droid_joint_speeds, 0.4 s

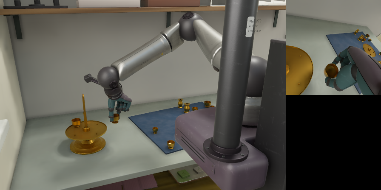R joints 2 72 66 101 72 -87 -33, 503 261 145, 12 12 -98, 73 -68 0, 22, tips 15 20 124, 15 69 125, 6 45 63, -10 43 56, -22 42 51. Torso joints 831. Base. Camera -417 456 569, 89 -31 -34, -33 -94 -1

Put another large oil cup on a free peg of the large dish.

[-0.54, 0.13, 0.02, -0.48, 0.01, -0.06, -0.19, 0.93, 0.000, 0.000, 0.000, 0.000, 0.000, 0.000, 0.000, 0.000, 0.000, 0.000, 0.000, 0.000, 0.000, 0.000, 0.000, -0.001, 0.000, 0.000, 0.000]
